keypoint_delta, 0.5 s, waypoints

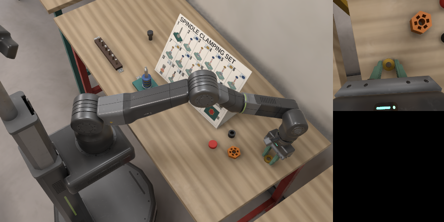R 408 1384 686, -23 96 -14, -50 0 86, 35. Base. Camera 2249, 0 83 55, 100 0 0

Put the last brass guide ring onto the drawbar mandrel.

R366388587498500505503500494 B500500500
